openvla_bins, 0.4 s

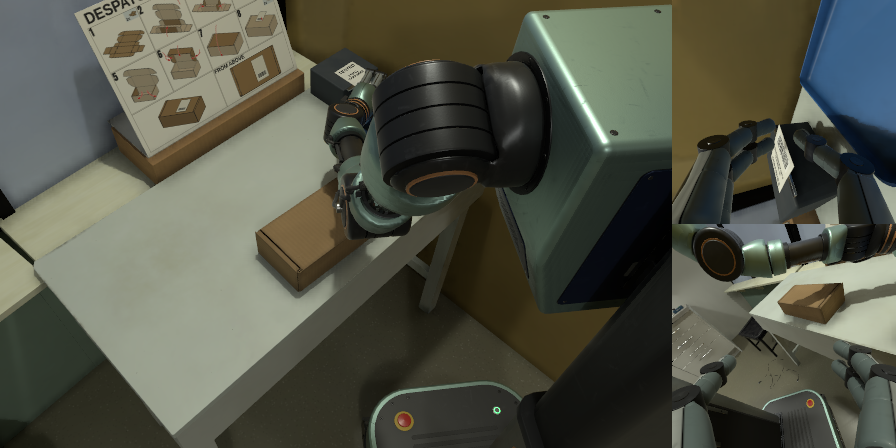R 315 -42 979, -89 41 19, -3 -48 88, 105, tips 0 -61 145, 12 61 146, -12 61 147. L 89 -303 1287, 32 -50 81, -15 82 56, 20, tips 0 19 145, 12 -18 146, -12 -18 146. Base. Camera 926, 3 -60 -80

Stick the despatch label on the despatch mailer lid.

128 128 128 128 128 128 213 128 128 128 128 128 128 128 128 128 114 116 136 127 128 128 32 128 125 128 128 131 128 128 131 128 128 128 128
